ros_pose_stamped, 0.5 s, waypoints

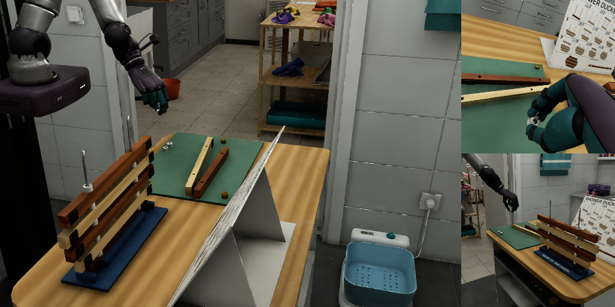R 435 47 192, 8 15 -99, 85 -53 -1, 9, tips 15 34 124, 23 57 125, 6 59 125, -10 43 56, -22 42 51. Base. Camera 1011 -1160 689, -26 86 -44, 96 28 0
pose: {position: {x: 0.4353, y: 0.0475, z: 0.1919}, orientation: {x: -0.871, y: -0.485, z: -0.072, w: 0.044}}
gripper: {position: 0.0087}
thumb: {thumb_x: 0.0152, thumb_y: 0.0342, thumb_z: 0.1239}
index: {index_x: 0.0231, index_y: 0.0567, index_z: 0.1254}
middle: {middle_x: 0.0060, middle_y: 0.0591, middle_z: 0.1253}
ring: {ring_x: -0.0104, ring_y: 0.0426, ring_z: 0.0559}
little: {little_x: -0.0218, little_y: 0.0417, little_z: 0.0513}
base: {forward: 0.0000, left: 0.0000, turn_left: 0.000}

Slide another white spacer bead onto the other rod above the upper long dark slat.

pose: {position: {x: 0.4653, y: -0.1400, z: 0.2780}, orientation: {x: -0.877, y: -0.468, z: -0.097, w: 0.050}}
gripper: {position: 0.0000}
thumb: {thumb_x: 0.0162, thumb_y: 0.0467, thumb_z: 0.1201}
index: {index_x: 0.0219, index_y: 0.0504, index_z: 0.1233}
middle: {middle_x: 0.0056, middle_y: 0.0530, middle_z: 0.1230}
ring: {ring_x: -0.0107, ring_y: 0.0429, ring_z: 0.0555}
little: {little_x: -0.0214, little_y: 0.0417, little_z: 0.0513}
base: {forward: 0.0000, left: 0.0001, turn_left: 0.000}
